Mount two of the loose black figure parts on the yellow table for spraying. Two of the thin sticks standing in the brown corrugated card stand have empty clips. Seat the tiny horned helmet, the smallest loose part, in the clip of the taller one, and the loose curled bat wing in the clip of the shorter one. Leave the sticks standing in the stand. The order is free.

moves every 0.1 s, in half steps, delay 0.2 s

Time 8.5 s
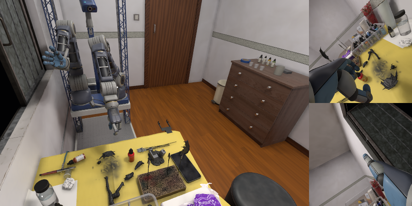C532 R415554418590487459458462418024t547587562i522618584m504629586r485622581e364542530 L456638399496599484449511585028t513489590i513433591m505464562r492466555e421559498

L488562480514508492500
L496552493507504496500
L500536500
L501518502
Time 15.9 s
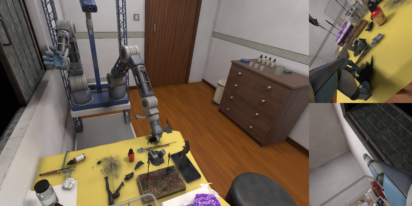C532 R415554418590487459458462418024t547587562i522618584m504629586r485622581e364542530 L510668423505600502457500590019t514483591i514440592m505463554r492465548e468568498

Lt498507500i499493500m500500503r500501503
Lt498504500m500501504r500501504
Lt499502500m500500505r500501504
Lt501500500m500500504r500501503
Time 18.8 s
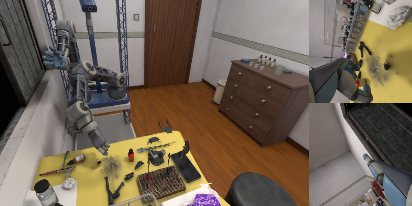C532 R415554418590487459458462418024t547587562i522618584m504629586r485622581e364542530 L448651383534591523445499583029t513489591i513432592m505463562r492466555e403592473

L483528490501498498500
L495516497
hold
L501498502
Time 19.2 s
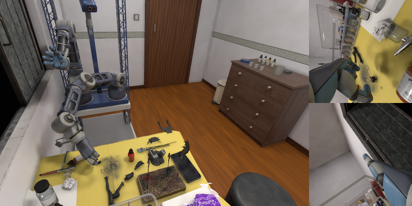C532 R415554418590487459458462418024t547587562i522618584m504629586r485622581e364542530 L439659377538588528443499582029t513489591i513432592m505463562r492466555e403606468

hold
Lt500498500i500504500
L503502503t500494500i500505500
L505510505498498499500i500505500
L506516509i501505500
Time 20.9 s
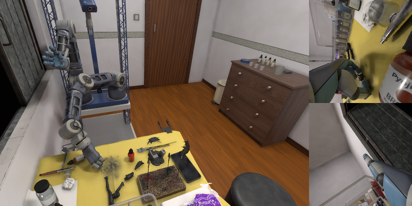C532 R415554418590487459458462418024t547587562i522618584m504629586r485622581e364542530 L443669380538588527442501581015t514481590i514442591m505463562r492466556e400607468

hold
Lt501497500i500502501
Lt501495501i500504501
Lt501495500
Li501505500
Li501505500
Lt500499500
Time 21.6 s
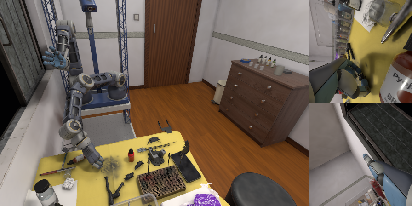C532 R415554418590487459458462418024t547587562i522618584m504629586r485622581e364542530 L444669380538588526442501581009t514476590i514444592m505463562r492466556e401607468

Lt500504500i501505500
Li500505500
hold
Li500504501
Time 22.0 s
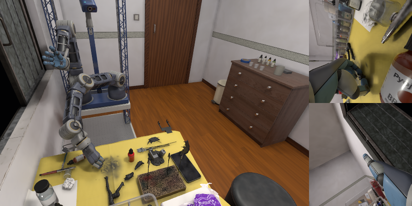C532 R415554418590487459458462418024t547587562i522618584m504629586r485622581e364542530 L444669380539588526442501581008t514476590i515448591m505463562r492466556e401607468

Li501504501
Li501504501
Li501505500
Li500505500
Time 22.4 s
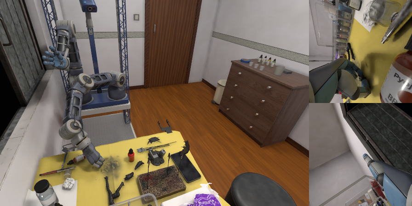C532 R415554418590487459458462418024t547587562i522618584m504629586r485622581e364542530 L444669380539588526442501581009t514479590i516452592m505463562r492466556e401607468

Lt500498500i500501500r500500499
Lt500495499i500502499m500500499r500500498
Lt500493498i500503498m500500497r500500497
hold
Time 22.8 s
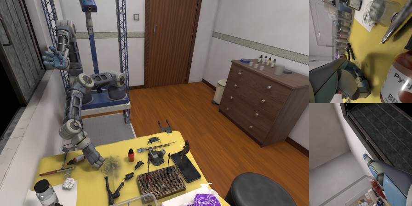C532 R415554418590487459458462418024t547587562i522618584m504629586r485622581e364542530 L444669380538588526442501581007t514479591i516455591m505463562r492466556e401607468

Lt501497498i501504498m500500497r500500498
Lm500500497r500500498
Lr500500498
hold
L501498502t500498499m500500497r500500498
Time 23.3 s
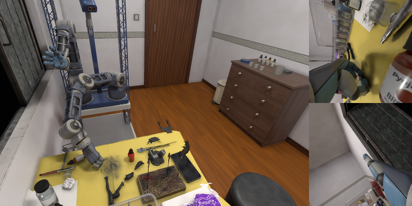C532 R415554418590487459458462418024t547587562i522618584m504629586r485622581e364542530 L444669380538588527442501581005t514476590i516454591m505463558r492466552e400607469

L501494502
L501486502t500499499r500500498
L499478502t500501499i500503498m500499498r500499498
L503468510i500503499m500499500r500499499
L510460520i500502499m500500501r500499500
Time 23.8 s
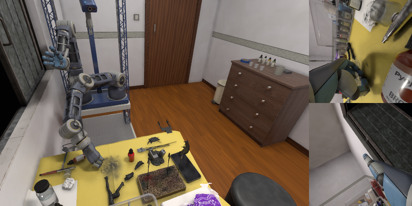C532 R415554418590487459458462418024t547587562i522618584m504629586r485622581e364542530 L444668380538588527442501581005t514476590i516453592m505463554r492466550e401606469

L530458542m500500502r500500501
L550462563m500500502
L565470573e491434536
L574480573
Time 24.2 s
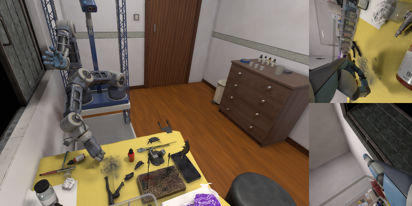C532 R415554418590487459458462418024t547587562i522618584m504629586r485622581e364542530 L447660385538588527442501581007t514477590i516454591m505463555r492465549e399598472

L582488567
L590492556
L594496549
L595500545
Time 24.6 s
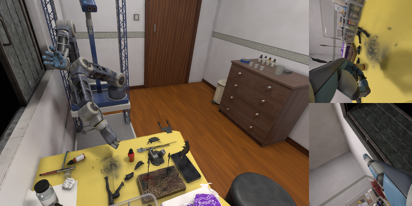C532 R415554418590487459458462418024t547587562i522618584m504629586r485622581e365542530 L463656399538588526442501581007t514477590i516454591m505463556r492465549e400585479

L596500542
L597500544
L597498544
L596500542
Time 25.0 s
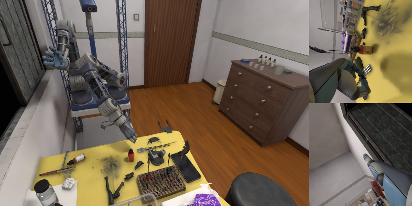C532 R415554418590487459458462418024t547587562i522618584m504629586r485622581e364542530 L483656409538588527442501581007t514477590i516454591m505463556r492465549e410579479

L596500542
L596500542t499498500i500503499m500500501r500500501
L597500544
L594504543500500500500
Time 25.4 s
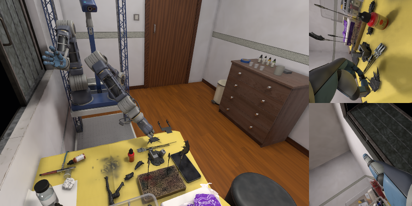C532 R415554418590487459458462418024t547587562i522618584m504629586r485622581e364542530 L505656418538588527442501581007t514477590i516454591m505463556r492465549e424576480

L573520534
L547540520
L522546511
L507538504
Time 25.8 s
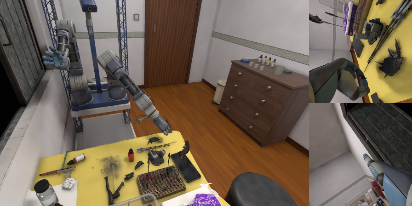C532 R415554418590487459458462418024t547587562i522618584m504629586r485622581e364542530 L524658426538588527442500581006t514477591i515453592m505463557r492465550e439575480

L500526500
L498516501
L499510502
L499506502
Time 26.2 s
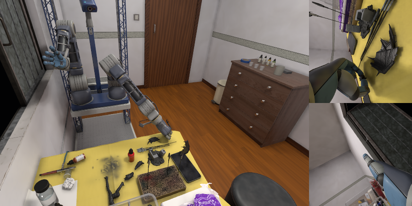C532 R415554418590487459458462418024t547587562i522618584m504629586r485622581e364542530 L527667427538588527442500581006t514477591i515453592m505463557r492465550e442579477

Li501504498
hold
Lt501498499i501505498m500500499r500500499
Lt501497498m500500498r500499498
L501498502t501496498
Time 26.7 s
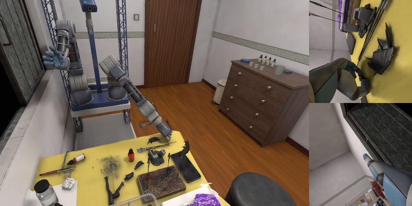C532 R415554418590487459458462418024t547587562i522618584m504629586r485622581e365542530 L527669427539588527442501581006t514477591i516454591m505463557r492465550e442580477

Lm500500498r500499498
Lt500497498
Lt500498498m500499498
hold
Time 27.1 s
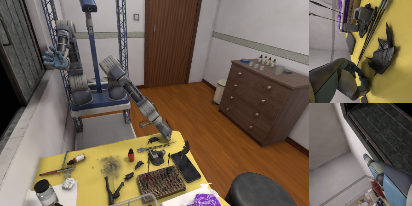C532 R415554418590487459458462418024t547587562i522618584m504629586r485622581e365542530 L527668427538588527442501581005t514475591i516453592m505463554r492464548e442580477

hold
hold
hold
hold
Lt500499499i501503498
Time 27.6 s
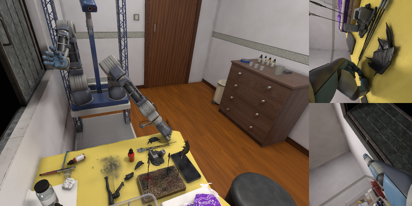C532 R415554418590487459458462418024t547587562i522618584m504629586r485622581e364542530 L527668427538588527442501581005t514475590i516453592m505462553r492464548e442580477

Lt500499500i500501500
Lt500502500i500498500
Lt499504500i499496500
Lt499510499i498487499m500501502r500501502
Li498486499m500501505r500501504
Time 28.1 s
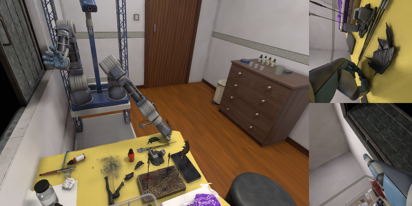C532 R415554418590487459458462418024t547587562i522618584m504629586r485622581e364542530 L527668427538588527442501581007t514476591i516452592m505462553r492464548e442580477

Lt500504500i498486499m500502506r500502505
L500496500t501498500i500496500m500501506r500501505
Li500501501m500500505r500501504
hold
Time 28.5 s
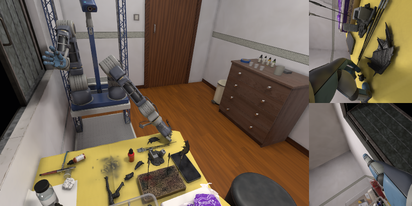C532 R415554418590487459458462418024t547587562i522618584m504629586r485622581e364542530 L527669427538588527442500581022t513485590i514437591m505464558r492466552e442580477

Li500502500
Lm500500501r500500501
Li500501500
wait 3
L499498502
L496496501
L493490498
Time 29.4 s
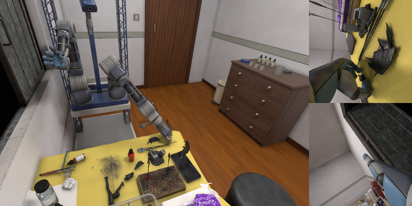C532 R415554418590487459458462418024t547587562i522618584m504629586r485622581e364542530 L527668427538588527442501581017t514481590i514440592m505463562r492466555e442580477

L491484496
L486470493
L477452490501498502500
L464436489500492508500
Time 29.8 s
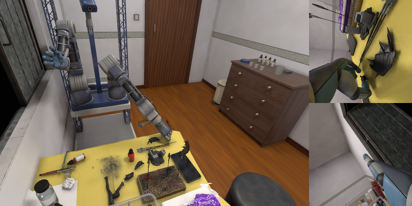C532 R415554418590487459458462418024t547587562i522618584m504629586r485622581e364542530 L526666426538588527442501581017t514481590i514440592m505463562r492466555e441579477

L450428493500484516500
L444428499500478525500
L446434500497474528500
L451440503495474528500
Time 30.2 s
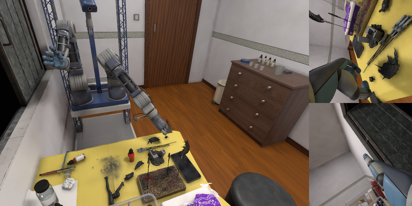C532 R415554418590487459458462418024t547587562i522618584m504629586r485622581e364542530 L517653424528591530436495576017t514481590i514440592m505463562r492466555e437572482

L454444500493474527500
L464450495488476526500
L475460490485478527500
L482464488482478526500
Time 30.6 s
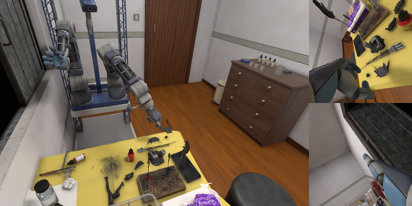C532 R415554418590487459458462418024t547587562i522618584m504629586r485622581e364542530 L506640424503596529424483563017t514481590i514440592m505463562r492466555e437566488

L486468487480478524500
L490472486478480525500
L495478483475482523500
L503484481475484521500
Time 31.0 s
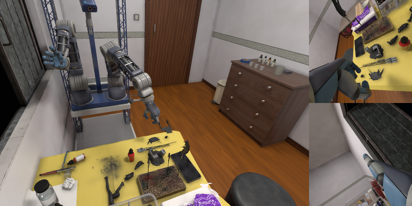C532 R415554418590487459458462418024t547587562i522618584m504629586r485622581e364542530 L501633421481597514419476553017t514481590i514440592m505463562r492466555e441563492

L510490477473486522500
L514494475471488522500
L516496475470488520500
L516496475470488520500
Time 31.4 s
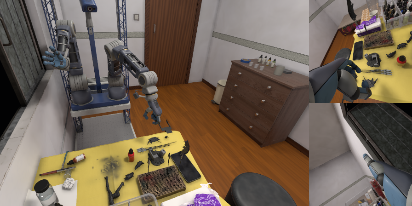C532 R415554418590487459458462418024t547587562i522618584m504629586r485622581e364542530 L502630415464593493417472549017t514481590i514440592m505463562r492466555e446562494

L516500475470488520500
L520502474468490521500
L523504471469492523500
L525508470469492523500
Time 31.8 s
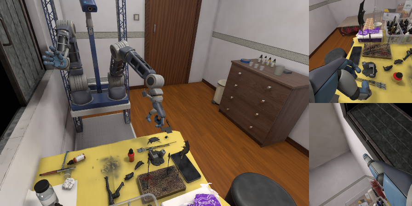C532 R415554418590487459458462418024t547587562i522618584m504629586r485622581e364542530 L505630408451582469418469548017t514481590i514440592m505463562r492466555e454563496

L525510468468494521500
L527510470468494521500
L529510469468494521500
L529510469469496523500
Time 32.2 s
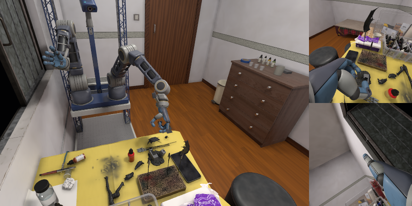C532 R415554418590487459458462418024t547587562i522618584m504629586r485622581e364542530 L510632401441563450421467551017t514481590i514440592m505463562r492466555e465567497

L528512467469496523500
L528512467469498523500
L528514467469498525500
L528514467473498522500
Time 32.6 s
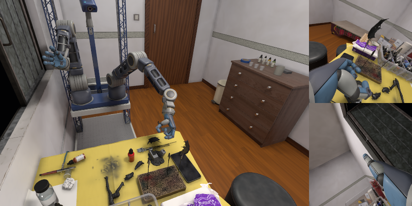C532 R415554418590487459458462418024t547587562i522618584m504629586r485622581e364542530 L516634393434539436425466556017t514481590i514440592m505463562r492466555e478576497

L524510473476498519500e533560485
L517506479479498516500
L512506484485498512500
L510504491491500506500
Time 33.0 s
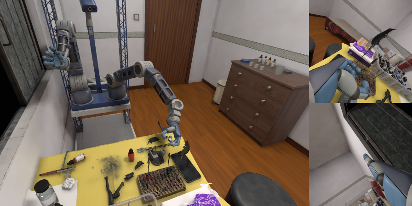C532 R415554418590487459458462418024t547587562i522618584m504629586r485622581e364542530 L522636386430516430430465562017t514481590i514440592m505463562r492466555e488589495

L503500497
L498496501498500501500
hold
hold
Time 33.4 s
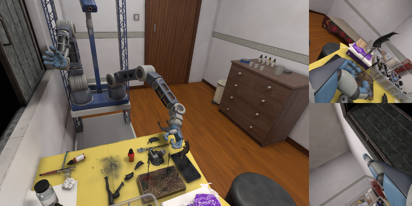C532 R415554418590487459458462418024t547587562i522618584m504629586r485622581e364542530 L523636384430508429431466564017t514481590i514440592m505463562r492466555e491595494

Lt502499501i500498501m500500501
Lt519489503i500486506m499499512r500500504
Lt536473498i501463504m498480536r499495525
Lt540457486i503448493m498437539r496463545
Lt524448474i506457487m499411512r494420528
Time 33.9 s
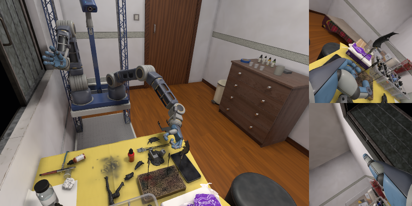C532 R415554418590487459458462418024t547587562i522618584m504629586r485622581e364542530 L523636384430508429431466564017t518480591i514437594m505464565r492467556e491595494

Lt500452471i507477489m500425489r494416502
Lt490469479i506492493
Lt489485491i504494495m501489491
Lt493496499m500497497r500495494
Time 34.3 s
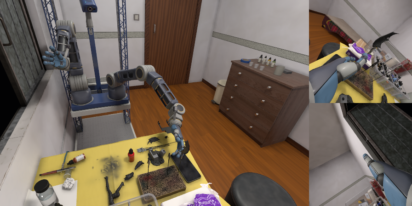C532 R415554418590487459458462418024t547587562i522618584m504629586r485622581e364542530 L523636384430508429431466564028t557421567i520384586m503377592r485389592e491595494

hold
R499500496500502500500
R498502486502506501500 Lt496498500
R497506474504510501500 Lt498499500
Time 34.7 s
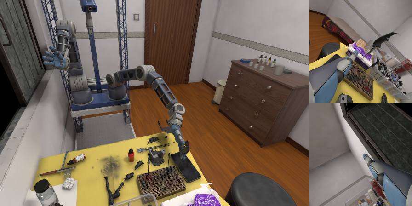C532 R415554418590487459458462418024t547587562i522618584m504629586r485622581e365542530 L523636384430508429431466564025t548413563i522380582m504372586r485379582e491595494

R496510464507514502500 Li500500499
R497518451509516504500 Lt501500500
R497524443512518505500
R499532436516522506500 Li500501500
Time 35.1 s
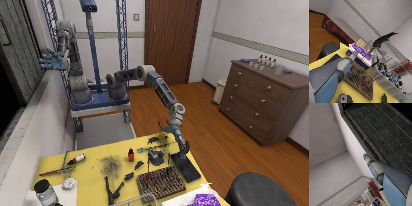C532 R415556411587491451451465420024t547587562i522618584m504629586r485622581e367542525 L523636384430508429431466564024t546412563i522381583m503371586r485379582e491595494

R502540431520522505500 Lt501500500i500498497
R507550428524520506500
R513562426527520507500
R520572430531518508500
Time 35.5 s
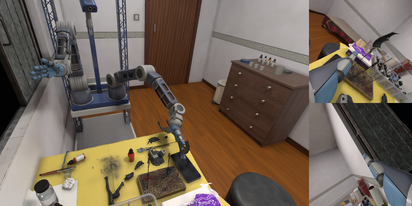C532 R414563398580499440442471424024t547587562i522618584m504629586r485622581e370542517 L523636384430508429431466564023t547413562i522383586m503371586r485379582e491595494

R530582434535512507500 Lt499500500
R540592441537506507500
R552600449538502504500e539528429 Lt499500500
R563602458540496502500e536532428
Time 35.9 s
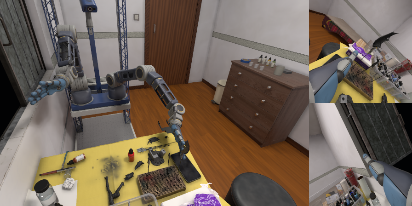C532 R419580382571519433434486426024t547587562i522618584m504629586r485622581e378546503 L523636384430508429431466564024t548413562i522382585m503371586r485379582e491595494

R572602466539492498500e539538431 Lt498499500
R585600477538486496500e542544435
R593594485535480493500e542548439 Lt500499500
R600584494530476488500e540550441 Lt502501500
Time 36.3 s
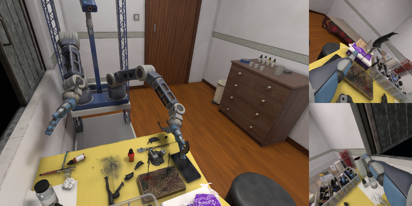C532 R432603372573538443436507424024t547587562i522618584m504629586r485622581e386553488 L523636384430508429431466564024t547413562i522382585m503371586r485379582e491595494

R601576499525474485500e539552446 Lt501500500
R601564504520474482500e536552449 Lt501500500
R597554505515474479500e533554454 Li500501500
R591542506511476478500e530554459 Lt499500500i500498497
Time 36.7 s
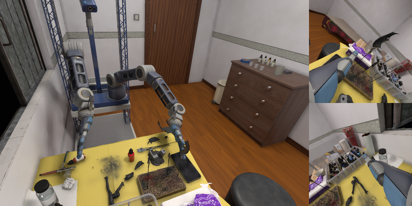C532 R454623370584542466451531418024t547587562i522618584m504629586r485622582e395563475 L523636384430508429431466564024t548413562i522382585m503371586r485379582e491595494

R583532507508478477500e527552464 Lt501500500
R572522507504480476500e525548468 Lt499500500
R562516506500484477500e522544473
R553512504499486480500e521540478
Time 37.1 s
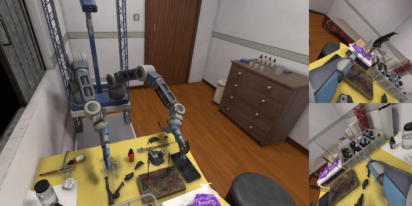C532 R475633372594530486473545415024t547587562i522618584m504629586r485622582e401575466 L523636384430508429431466564023t547413562i522383585m503371586r485379582e491595494

R542508503499488482500e518536481
R532504502498492486500
R523502502499496488500
R515500502498496492500
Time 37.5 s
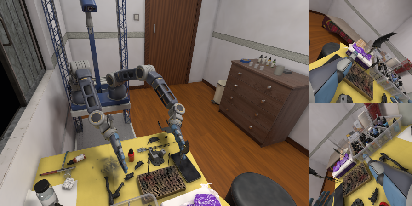C532 R487635372599515497490547412024t547587562i522618584m504629586r485622582e406583461 L523636384430508429431466564023t546413562i522382585m503371586r485379582e491595494

R507500502499498496500
hold
hold
hold
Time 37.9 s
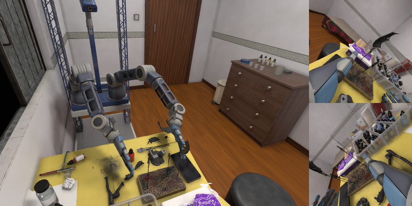C532 R491636373600509499495547412024t547587562i522618584m504629586r485622582e407587460 L523636384430508429431466564023t546413562i522382585m503371586r485379582e491595494

hold
Li500501500
R497496503 Li501498497
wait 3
R503506495502500501500 L500506494
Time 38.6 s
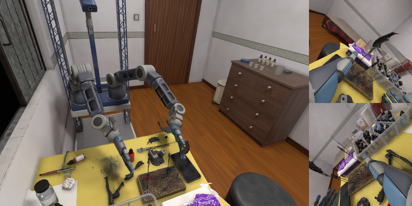C532 R491636373600509499495547412024t547587562i522618584m504629586r485622582e407586460 L523636384430508429431466564023t546413562i522383585m503371586r485379582e491595494

R509514487507500502500 L500518485
R515524477511500503500 L502530477
R519532472512500507500 L503536472500498500500
R521540471510500506500 L502540470
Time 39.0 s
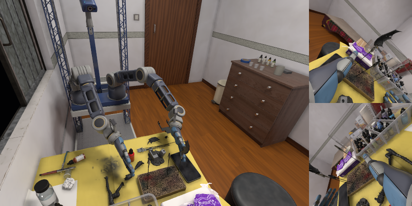C532 R492638371599511500494550413024t547587562i522618584m504629586r485622582e407589459 L524639382430508429431466564023t546413562i522382585m503371586r485379582e491597492

R520538476507500502500 L500538471
R516532481504500501500 L500532477
R511524489 L498524484
R507516494 L497514490
